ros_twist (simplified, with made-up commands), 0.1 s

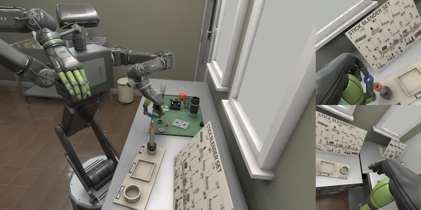R 392 -245 442, 0 0 -100, 100 0 0, 96, tips 15 -12 123, 21 106 124, 4 106 125, -13 107 122, -28 104 102. L 500 32 230, 6 -18 -98, -93 -38 2, 8, tips 17 -30 106, 18 -63 108, 6 -43 68, -10 -41 60, -21 -40 55. Base. Camera 953 -516 721, -53 68 -51, 78 63 3

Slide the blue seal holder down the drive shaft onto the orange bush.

right_twist: {linear: {x: 0.000, y: 0.000, z: 0.000}, angular: {x: 0.00, y: 0.00, z: 0.00}}
right_gripper: {position: 0.096}
right_thumb: {thumb_x: 0.000, thumb_y: 0.000, thumb_z: 0.000}
right_index: {index_x: 0.000, index_y: 0.000, index_z: 0.000}
right_middle: {middle_x: 0.000, middle_y: 0.000, middle_z: 0.000}
right_ring: {ring_x: 0.000, ring_y: 0.000, ring_z: 0.000}
right_little: {little_x: 0.000, little_y: 0.000, little_z: 0.000}
left_twist: {linear: {x: -0.009, y: -0.002, z: -0.035}, angular: {x: -0.13, y: -0.03, z: 0.00}}
left_gripper: {position: 0.007}
left_thumb: {thumb_x: 0.000, thumb_y: 0.000, thumb_z: 0.000}
left_index: {index_x: 0.000, index_y: 0.000, index_z: 0.000}
left_middle: {middle_x: 0.000, middle_y: 0.000, middle_z: 0.000}
left_ring: {ring_x: 0.000, ring_y: 0.000, ring_z: 0.000}
left_little: {little_x: 0.000, little_y: 0.000, little_z: 0.000}
cmd_vel: {linear: {x: 0.000, y: 0.000}, angular: {z: 0.00}}
